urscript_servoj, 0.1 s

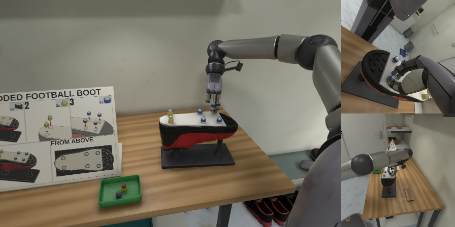R joints 131 48 37 71 -25 -97 -115, 465 -262 189, 0 1 -100, -54 84 1, 10, tips 14 29 103, 20 52 105, 6 52 104, -8 36 47. Torso joints 711. Base. Camera 101 304 510, 64 -61 -47, -70 -72 0
servoj([2.2797, 0.8401, 0.6540, 1.2462, -0.4386, -1.6924, -2.0018])
rq_move(222)
set_thumb([0.014, 0.029, 0.103])
set_index([0.020, 0.052, 0.105])
set_middle([0.006, 0.052, 0.104])
set_ring([-0.008, 0.036, 0.047])
set_torso([0.711])
set_base([0.000, 0.000, 0.0000])

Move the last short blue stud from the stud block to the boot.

servoj([2.2782, 0.8409, 0.6532, 1.2510, -0.4391, -1.6867, -2.0017])
rq_move(255)
set_thumb([0.014, 0.040, 0.099])
set_index([0.019, 0.047, 0.103])
set_middle([0.005, 0.047, 0.102])
set_base([0.000, 0.000, 0.0002])
